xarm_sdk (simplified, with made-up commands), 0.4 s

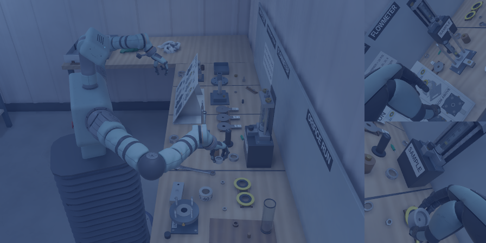R 495 -320 168, 0 -1 -100, 99 17 0, 28, tips 13 18 104, 20 59 105, 5 59 105. L 402 283 317, 0 0 -100, -87 49 0, 17, tips 12 -19 104, 12 -59 105, 6 -37 62. Base. Camera 51 -1377 1148, 22 80 -56, 96 -29 -4
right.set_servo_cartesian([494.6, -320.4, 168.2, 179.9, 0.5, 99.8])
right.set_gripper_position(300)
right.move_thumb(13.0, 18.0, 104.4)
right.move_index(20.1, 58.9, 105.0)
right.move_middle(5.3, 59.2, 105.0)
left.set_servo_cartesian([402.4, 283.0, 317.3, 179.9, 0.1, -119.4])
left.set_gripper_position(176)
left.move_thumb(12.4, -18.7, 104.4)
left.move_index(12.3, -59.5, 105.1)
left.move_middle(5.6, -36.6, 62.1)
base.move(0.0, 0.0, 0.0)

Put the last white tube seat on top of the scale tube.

right.set_servo_cartesian([508.7, -223.0, 195.6, 179.8, -0.1, 99.9])
right.set_gripper_position(145)
right.move_thumb(13.8, 28.9, 102.5)
right.move_index(19.8, 53.9, 104.0)
right.move_middle(5.2, 53.6, 103.1)
left.set_servo_cartesian([402.6, 283.1, 317.2, 180.0, 0.0, -119.4])
left.set_gripper_position(175)
left.move_thumb(12.5, -18.8, 104.4)
left.move_index(12.2, -59.2, 105.1)
left.move_middle(5.5, -36.8, 61.7)
base.move(0.1, 0.1, 0.0)
